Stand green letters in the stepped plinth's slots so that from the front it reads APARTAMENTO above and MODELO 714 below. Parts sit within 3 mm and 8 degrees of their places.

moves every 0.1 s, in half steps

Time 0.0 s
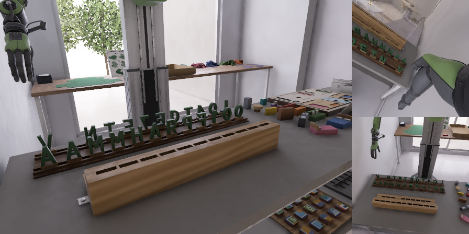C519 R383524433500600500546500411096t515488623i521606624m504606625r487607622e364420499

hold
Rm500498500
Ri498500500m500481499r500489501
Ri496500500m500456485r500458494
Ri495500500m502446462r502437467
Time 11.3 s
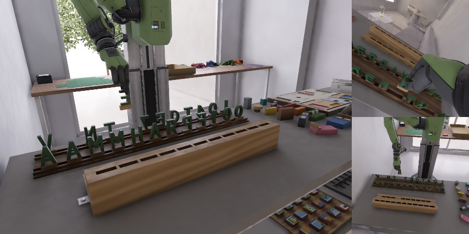C519 R459538433507600504550500413001t515534625i516558626m506544572r490540564e409428469

B497500508
B493500521
B489500535
B485499546
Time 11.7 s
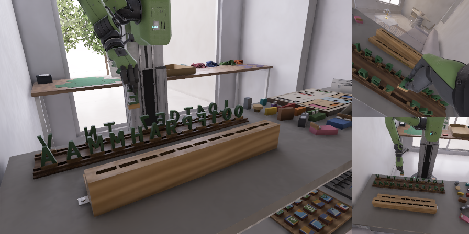C519 R468538436507600505556500417001t515534625i516558626m506544572r490540564e414428468

B482499556
R502498501 B479499564
R502498501 B477499569
B476498574
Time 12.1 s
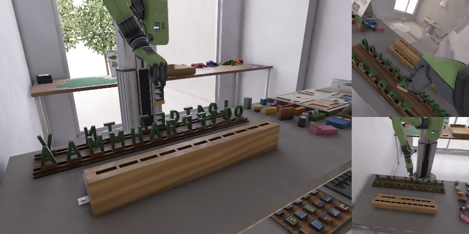C519 R488538445506600506569500428001t515534625i516558626m506544572r490540564e430428467

B475498577
B475498574
B476498571
B479498567
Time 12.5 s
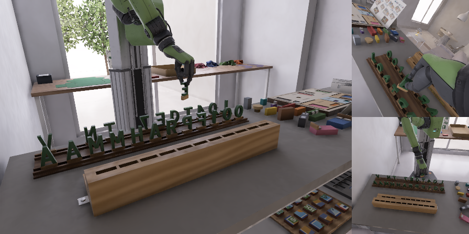C519 R511538462504600507584500446001t515534625i516558626m506544572r490540564e450427470

B481499559
B483499549
B486499540
B491499529
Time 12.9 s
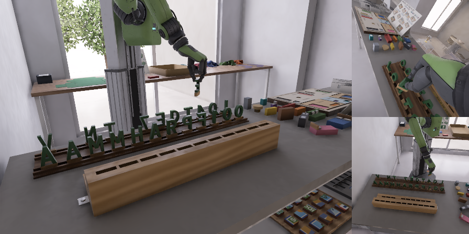C519 R525538477503600508592500461001t515534625i516558626m506544572r490540564e463427475

R498500499 B495499516
R500502497 B502500504
B513500497
B528499492
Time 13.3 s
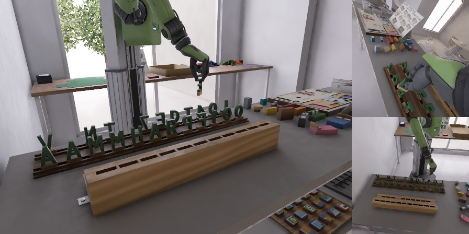C519 R528538477503600507592500461001t515534625i516558626m506544572r490540564e466428475

B541499490
B551499490
B557499489
B558499487
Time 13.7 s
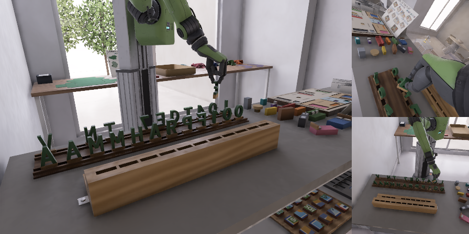C519 R544538463503600508591500458001t515534625i516558626m506544572r490540564e480428465

B554499487
B546499489
B534500492
B520500496
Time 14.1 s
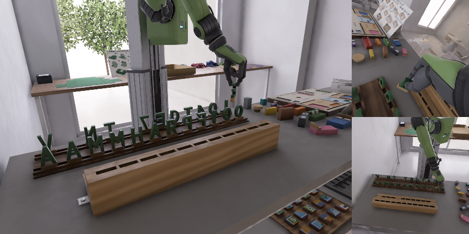C519 R557538452503600508589501455001t515534625i516558626m506544572r490540564e494428455

hold
hold
hold
hold
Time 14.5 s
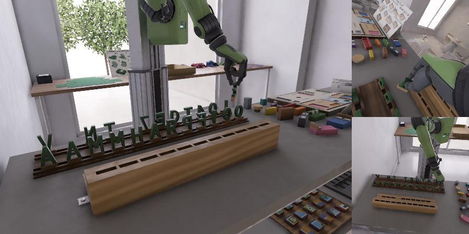C519 R556538452504600507589500455001t515534625i516558626m506544572r490540564e495428454

hold
hold
hold
hold
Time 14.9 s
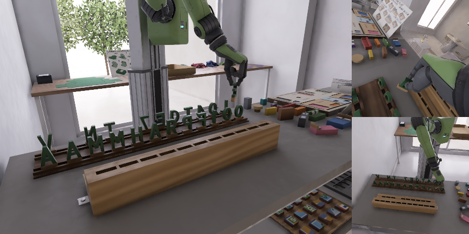C519 R556538452504600507589500455001t515534625i516558626m506544572r490540564e495428454

hold
hold
R496506465501506498500
R489512430504512495500
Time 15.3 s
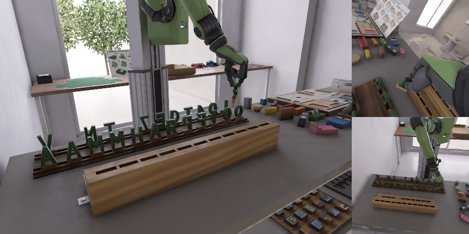C519 R556539447505600508588500452001t515534625i516558626m506544572r490540564e493429453

R480516409506516495500
R475514402505516496500
R470510402502516497500
R465506405501516496500
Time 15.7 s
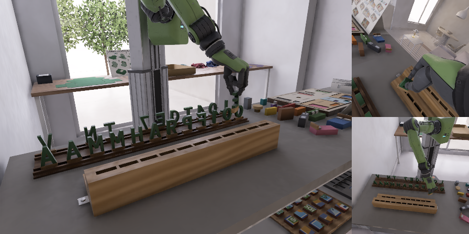C519 R550541426509599511581499442001t515534625i516558626m506544572r490540564e483437449

R461504407501514496500
R456502408501514498500
R452502410500516500500
R449500413500516500500
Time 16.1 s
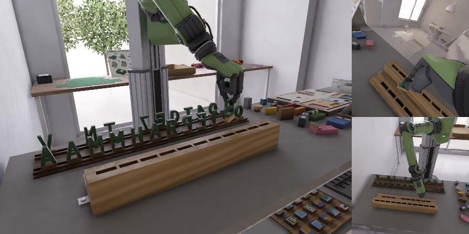C519 R542542408512599511575498434001t515534625i516558626m506544572r490540564e476443447

R443498416498516499500
R437498420498516499500
R432500423499516502500
R430502426499518504500
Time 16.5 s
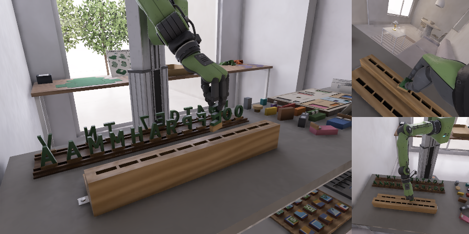C519 R526541388513599509566498425001t515534625i516558626m506544572r490540564e471448447

R426502431499518504500
R423500436496518505500
R420498439496518505500
R418498443497518508500
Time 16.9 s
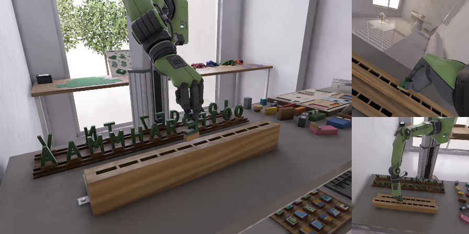C519 R509541374511599506555499416001t515534625i516558626m506544572r490540564e467452446

R424498452497516508500
R437498461497512508500
R462498477498508506500
R489498492
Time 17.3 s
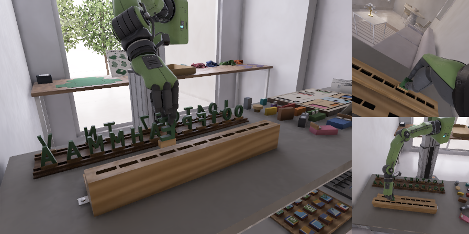C519 R498541367507600504548500412001t515534625i516558626m506544572r490540564e466456446

hold
hold
hold
hold
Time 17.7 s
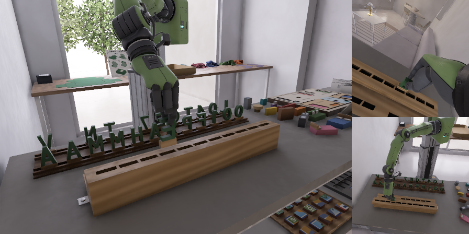C519 R498541367507600504548500412001t515534625i516558626m506544572r490540564e467456446

R500504500
R502512501e497514500
R500520500e497520500
R500516500e497518500
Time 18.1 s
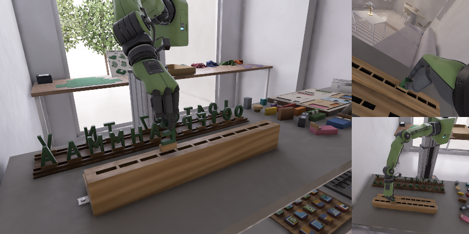C519 R498544367507600503548500412001t515534625i516558626m506544572r490540564e467458446

hold
hold
hold
hold
hold
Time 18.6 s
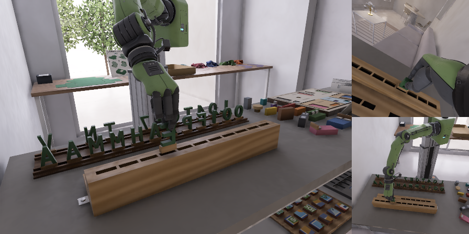C519 R498544367507600503548500412001t515534625i516558626m506544572r490540564e467459446

hold
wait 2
R499502502
R499504502
hold
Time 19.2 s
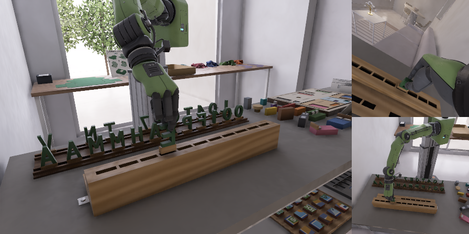C519 R498545367507600504548500412001t515534625i516558626m506544572r490540564e467459446

hold
hold
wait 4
R500502500
R500508500e497510500
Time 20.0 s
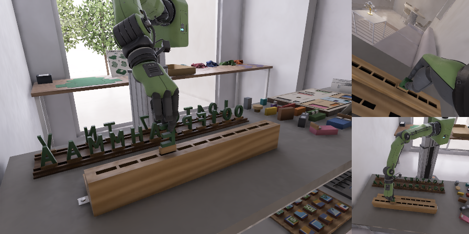C519 R498545367507600503548500412001t515534625i516558626m506544572r490540564e467459446

R500514500e497514500
hold
hold
hold
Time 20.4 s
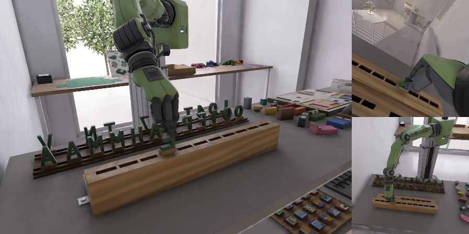C519 R497547367507600503548500412001t515534625i516558626m506544572r490540564e466461446

hold
hold
hold
R500504500
R500510500e500512500
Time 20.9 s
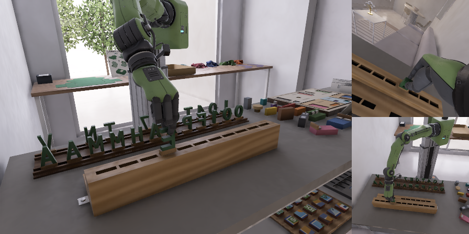C519 R497547367507600503548500412001t515534625i516558626m506544572r490540564e466462446

R500512500e500514500
hold
hold
hold
